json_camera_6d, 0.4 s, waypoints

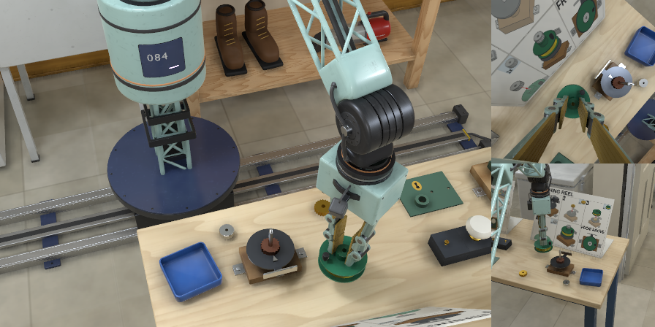R 186 157 1123, 0 66 75, -73 -52 45, 28. Camera 1052, -1 -67 -75
{"arm": {"position": [0.186, 0.157, 1.123], "rotation": [-0.687, 0.548, -0.477, -0.727, -0.519, 0.451], "gripper": 0.028}}

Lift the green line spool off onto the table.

{"arm": {"position": [0.188, 0.190, 1.160], "rotation": [-0.687, 0.546, -0.479, -0.727, -0.508, 0.462], "gripper": 0.018}}
